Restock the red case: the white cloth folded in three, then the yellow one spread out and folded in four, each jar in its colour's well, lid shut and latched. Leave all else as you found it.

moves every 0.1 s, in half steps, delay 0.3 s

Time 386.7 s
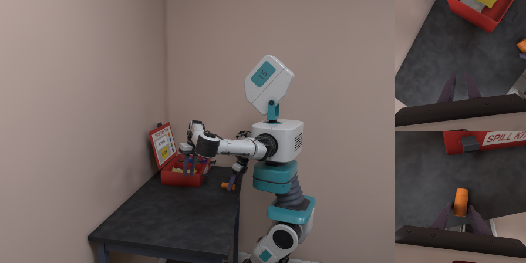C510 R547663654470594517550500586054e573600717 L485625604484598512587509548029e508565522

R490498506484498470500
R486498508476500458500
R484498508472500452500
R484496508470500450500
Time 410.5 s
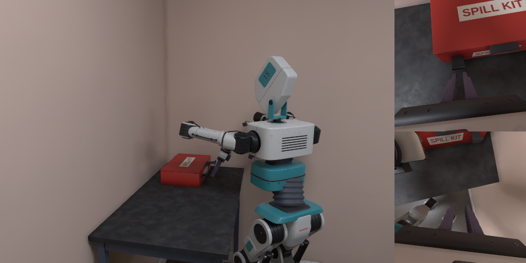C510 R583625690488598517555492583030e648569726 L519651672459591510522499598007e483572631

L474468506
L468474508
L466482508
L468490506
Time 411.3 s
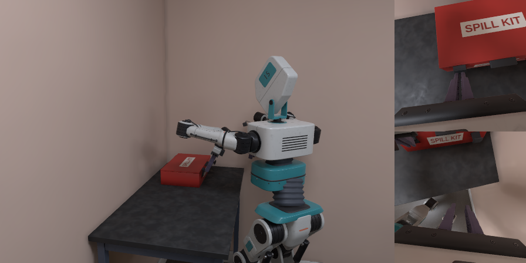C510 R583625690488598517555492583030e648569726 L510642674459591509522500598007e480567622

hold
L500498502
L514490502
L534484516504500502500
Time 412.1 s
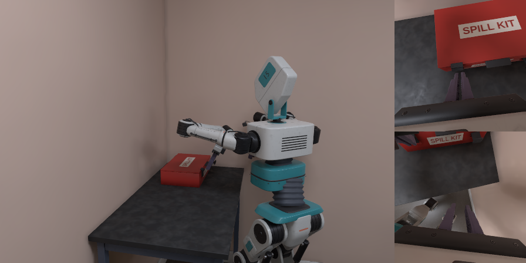C510 R583625690488598517555492583030e648569726 L516639678458590511521498598007e483565628

L539516616516500504500
L539516618518500504500
L539516618518500502500
L537516618518500502500e563514557
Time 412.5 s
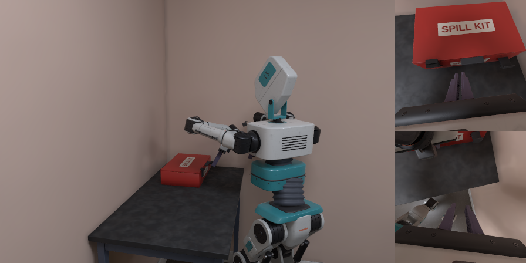C510 R583625690489598517555492583030e648569726 L525641701456588519520489597007e494567646

L535518614516502504500
L525526600516502504500
L513536580514500502500
L494536552
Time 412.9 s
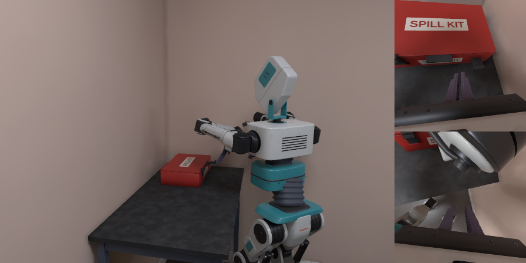C510 R583625690489598517555492583030e648569726 L533645726454584529520479596007e508571659

L482530528504502500500
L476506512
L478482506
L480470506
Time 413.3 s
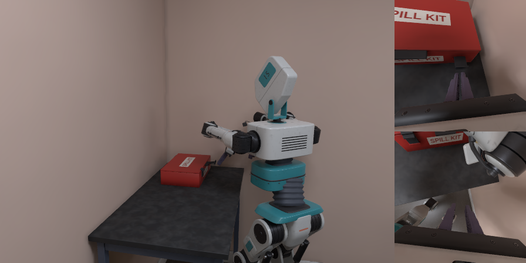C510 R583625690488598517555492583030e648569726 L533652738453582533520473594007e514576664

L474468506
L468472506
L462478506
L464488506
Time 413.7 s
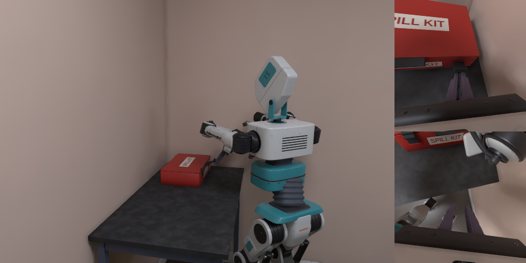C510 R583625690488598517555492583030e648569726 L530647739454582534521473594007e512574662

L472498506
L480506504
L488510502
hold
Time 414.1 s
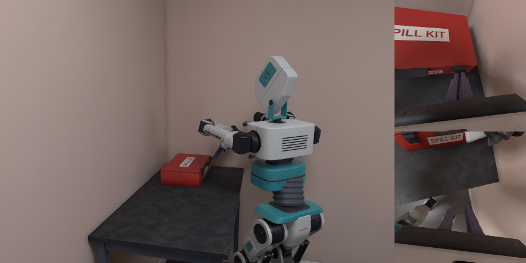C510 R583625690488598517555492583030e648569726 L524641740453581534521472594007e509571660

hold
L494502500
L498492498500500500507
L500470488498500498500
L502446476494500494527
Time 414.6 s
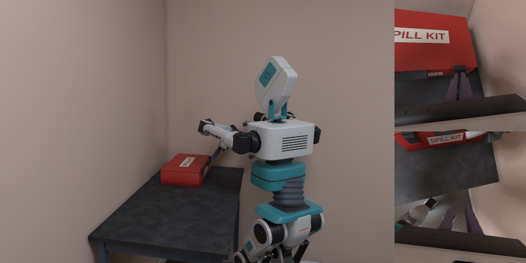C510 R583625690488598517555492583030e648569726 L524641740453582534521473594007e509571660

L498426460488502490500
L488416448484502486540
L482414446482502486529e472450462
L480420448482502486515
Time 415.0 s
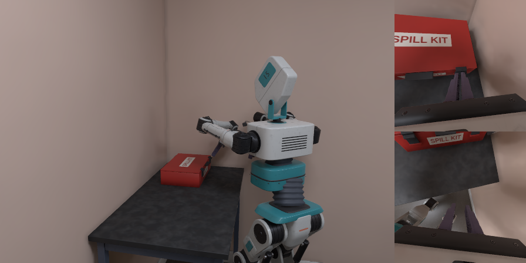C510 R583625690488598517555492583030e648569726 L523631735457585531520476595024e506565657

L486438458486502490500
L490462472490502492500
L496482488494500496500
hold
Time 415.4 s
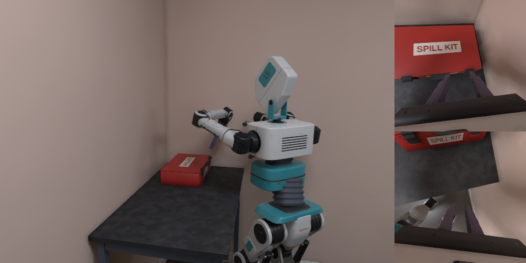C510 R583625690488598517555492583030e648569726 L520614725466592521520485597060e500557649

hold
hold
hold
hold
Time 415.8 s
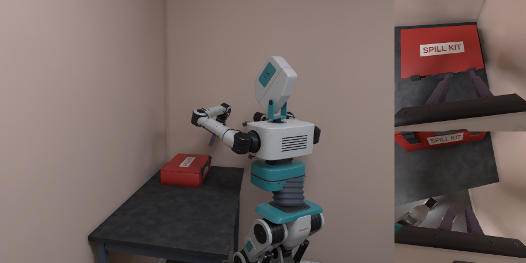C510 R583625690488598517555492583030e648569726 L519611723468593519520487597060e500556648

hold
hold
hold
hold
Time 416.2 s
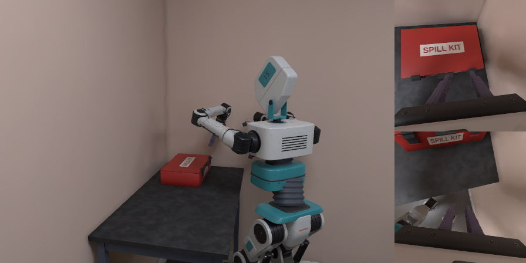C510 R583625690488598517555492583030e648569726 L519611723467593519520487597060e500556648

hold
hold
hold
hold
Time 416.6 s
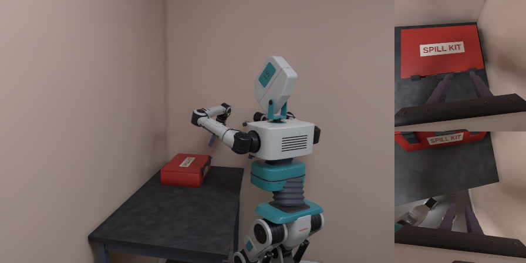C510 R583625690488598517555492583030e648569726 L519611723467593519520487597060e500556648

done
